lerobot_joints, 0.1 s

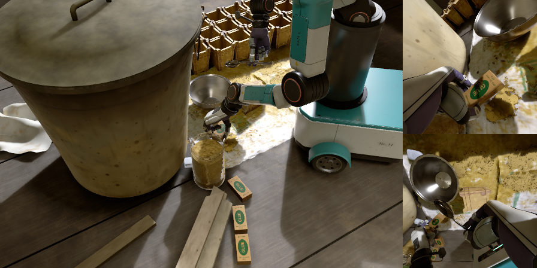R joints 59 58 -104 107 55 -15 149, 318 -106 226, 3 96 -29, -10 -29 -95, 0, tips 15 41 121, 24 54 121, 6 55 122, -8 29 64, -17 31 56. L joints 19 19 -42 77 -26 -42 52, 406 138 65, -11 19 -98, -98 14 13, 36, tips 15 -19 122, 24 -71 123, 6 -71 122, -8 -28 65, -16 -31 57. Torso joints 5. Camera 182 1193 1204, 18 -67 -72, -98 -22 -4
{"right_j1.pos": 58.7, "right_j2.pos": 58.4, "right_j3.pos": -103.6, "right_j4.pos": 107.4, "right_j5.pos": 55.2, "right_j6.pos": -15.3, "right_j7.pos": 148.6, "right_grip.pos": 0, "right_thumb_x.pos": 15.2, "right_thumb_y.pos": 41.3, "right_thumb_z.pos": 120.6, "right_index_x.pos": 23.7, "right_index_y.pos": 53.8, "right_index_z.pos": 120.9, "right_middle_x.pos": 5.5, "right_middle_y.pos": 55.0, "right_middle_z.pos": 121.9, "right_ring_x.pos": -7.9, "right_ring_y.pos": 29.0, "right_ring_z.pos": 64.0, "right_little_x.pos": -17.2, "right_little_y.pos": 30.9, "right_little_z.pos": 56.3, "left_j1.pos": 19.3, "left_j2.pos": 19.3, "left_j3.pos": -42.4, "left_j4.pos": 77.1, "left_j5.pos": -25.6, "left_j6.pos": -41.5, "left_j7.pos": 51.7, "left_grip.pos": 39, "left_thumb_x.pos": 15.2, "left_thumb_y.pos": -19.4, "left_thumb_z.pos": 121.5, "left_index_x.pos": 23.8, "left_index_y.pos": -70.7, "left_index_z.pos": 123.1, "left_middle_x.pos": 6.5, "left_middle_y.pos": -71.1, "left_middle_z.pos": 122.5, "left_ring_x.pos": -7.7, "left_ring_y.pos": -28.2, "left_ring_z.pos": 65.0, "left_little_x.pos": -16.3, "left_little_y.pos": -30.9, "left_little_z.pos": 56.7, "t1.pos": 5.4}

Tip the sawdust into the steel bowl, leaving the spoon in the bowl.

{"right_j1.pos": 58.5, "right_j2.pos": 58.4, "right_j3.pos": -103.5, "right_j4.pos": 107.5, "right_j5.pos": 55.0, "right_j6.pos": -15.3, "right_j7.pos": 148.7, "right_grip.pos": 0, "right_thumb_x.pos": 17.1, "right_thumb_y.pos": 51.1, "right_thumb_z.pos": 116.7, "right_index_x.pos": 22.6, "right_index_y.pos": 48.3, "right_index_z.pos": 119.8, "right_middle_x.pos": 5.4, "right_middle_y.pos": 51.5, "right_middle_z.pos": 120.1, "right_ring_x.pos": -8.2, "right_ring_y.pos": 29.2, "right_ring_z.pos": 63.1, "right_little_x.pos": -17.0, "right_little_y.pos": 31.0, "right_little_z.pos": 57.4, "left_j1.pos": 22.6, "left_j2.pos": 21.6, "left_j3.pos": -46.5, "left_j4.pos": 78.9, "left_j5.pos": -14.3, "left_j6.pos": -46.7, "left_j7.pos": 41.4, "left_grip.pos": 24, "left_thumb_x.pos": 16.4, "left_thumb_y.pos": -29.9, "left_thumb_z.pos": 119.5, "left_index_x.pos": 22.8, "left_index_y.pos": -62.7, "left_index_z.pos": 121.9, "left_middle_x.pos": 6.3, "left_middle_y.pos": -66.8, "left_middle_z.pos": 121.4, "left_ring_x.pos": -7.9, "left_ring_y.pos": -28.3, "left_ring_z.pos": 63.2, "left_little_x.pos": -15.7, "left_little_y.pos": -31.0, "left_little_z.pos": 57.5, "t1.pos": 5.4}
